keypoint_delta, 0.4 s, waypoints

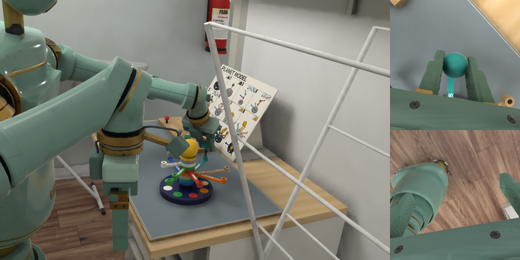R -91 356 516, 0 100 0, 15 0 -99, 110. L 72 495 1148, 26 88 41, 84 0 -54, 28. Base. Camera 601, 2 36 93, 100 -7 0

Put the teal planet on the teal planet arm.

R500500500 L500511500476499515523500484 B500500500
